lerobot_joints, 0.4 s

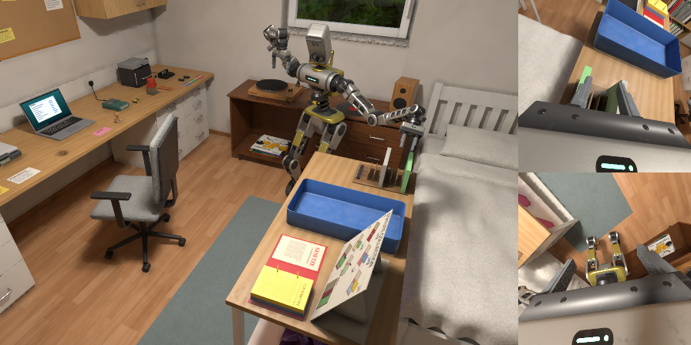R joints 151 23 -109 90 -35 99 -117, 332 -74 430, 0 0 -100, 0 -100 0, 110. L joints 16 63 70 60 43 -91 -32, 280 802 235, 71 29 -65, 49 -86 16, 44. Torso joints 400. Base. Camera 1906 1494 1138, -55 -62 -56, -75 66 1
{"right_j1.pos": 150.9, "right_j2.pos": 22.6, "right_j3.pos": -108.7, "right_j4.pos": 90.4, "right_j5.pos": -35.1, "right_j6.pos": 99.0, "right_j7.pos": -117.4, "right_grip.pos": 100, "left_j1.pos": 16.1, "left_j2.pos": 63.4, "left_j3.pos": 69.6, "left_j4.pos": 59.9, "left_j5.pos": 42.6, "left_j6.pos": -91.5, "left_j7.pos": -32.2, "left_grip.pos": 40, "t1.pos": 399.9, "forward.pos": 0.0, "left.pos": 0.0, "turn_left.pos": 0.0}

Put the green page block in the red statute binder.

{"right_j1.pos": 150.9, "right_j2.pos": 22.6, "right_j3.pos": -108.7, "right_j4.pos": 90.4, "right_j5.pos": -35.1, "right_j6.pos": 99.0, "right_j7.pos": -117.4, "right_grip.pos": 100, "left_j1.pos": 11.1, "left_j2.pos": 64.9, "left_j3.pos": 72.4, "left_j4.pos": 50.9, "left_j5.pos": 40.5, "left_j6.pos": -87.4, "left_j7.pos": -46.8, "left_grip.pos": 40, "t1.pos": 399.9, "forward.pos": 0.1, "left.pos": 0.0, "turn_left.pos": 0.0}
